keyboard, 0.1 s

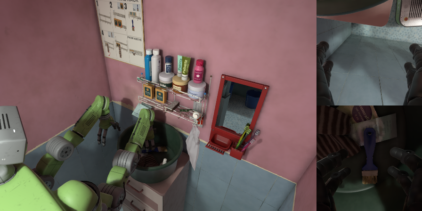R -71 938 889, 1 100 4, -25 -4 97, 68, tips 18 -42 146, 18 42 146, -18 41 146, -18 -42 146. L -315 853 889, 2 100 1, -48 1 -88, 126, tips 18 74 147, 18 -74 147, -18 -74 147, -18 74 147. Base. Camera 2055, -1 57 82, 100 1 0

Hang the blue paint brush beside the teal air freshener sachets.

-
